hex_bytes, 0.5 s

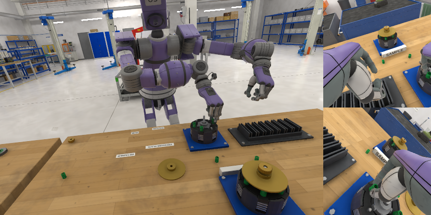R 192 345 595, -2 100 -5, 32 -4 -95, 2, tips 15 33 124, 17 56 126, 7 45 63, -10 43 56. L 341 274 606, -38 93 -2, -7 0 100, 7, tips 18 -31 106, 18 -63 108, 6 -43 74, -10 -40 66. Base. Camera 440, -4 41 91, 100 9 0

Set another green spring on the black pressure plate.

8047FB831800800800EF87E777A81D7EC894825800800800800800800800800800800800800ED9800800800800800800800800800800800800800800800
